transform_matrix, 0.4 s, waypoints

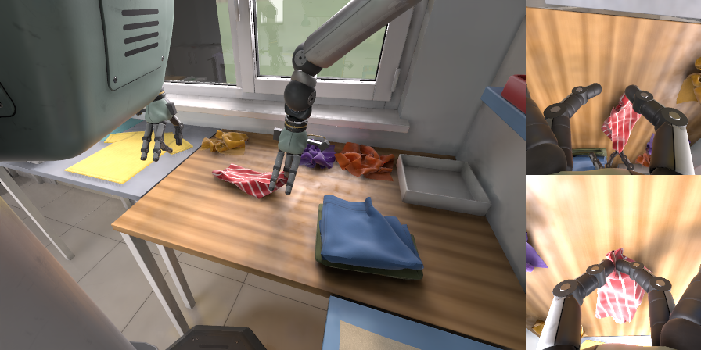R 438 -269 69, 4 9 -100, -96 29 -1, 0, tips 0 -8 144, 23 103 129, 0 9 146, -23 102 130. L 497 96 136, -3 -10 -99, 96 -29 0, 28, tips 0 24 145, 23 -102 129, 0 -22 146, -23 -103 129. Base. Camera -160 -244 482, 81 8 -58, 6 -100 -5
right matrix: -0.290 -0.956 0.039 0.438 -0.952 0.292 0.090 -0.269 -0.097 -0.011 -0.995 0.069; gripper: 0.000; thumb: 0.000 -0.008 0.144; index: 0.023 0.103 0.129; middle: 0.000 0.009 0.146; ring: -0.023 0.102 0.130
left matrix: 0.290 0.957 -0.027 0.497 0.952 -0.291 -0.098 0.096 -0.101 0.003 -0.995 0.136; gripper: 0.028; thumb: 0.000 0.024 0.145; index: 0.023 -0.102 0.129; middle: 0.000 -0.022 0.146; ring: -0.023 -0.103 0.129
base: 0.000 0.000 0.000

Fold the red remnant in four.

right matrix: -0.283 -0.959 0.038 0.433 -0.954 0.285 0.091 -0.291 -0.098 -0.010 -0.995 0.047; thumb: 0.000 -0.004 0.143; middle: 0.000 0.003 0.143
left matrix: 0.291 0.956 -0.027 0.490 0.951 -0.292 -0.099 0.077 -0.102 0.003 -0.995 0.134
